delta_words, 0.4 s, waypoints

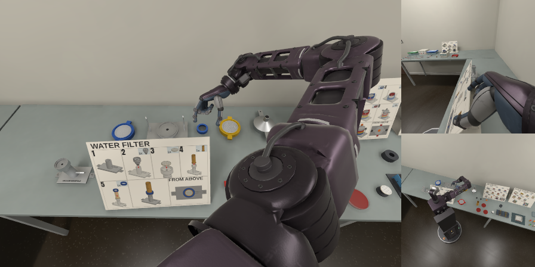R 18 447 388, -15 71 -69, -98 0 21, 39, tips 12 4 104, 13 75 105, 5 36 62, -9 34 56, -18 33 50. Base. Head -52 53. Camera 1644, 0 80 60, 100 0 0

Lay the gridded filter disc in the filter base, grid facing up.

R right 0 close 1t500500500i499500500m500500500r500500501l500500500 B387443499
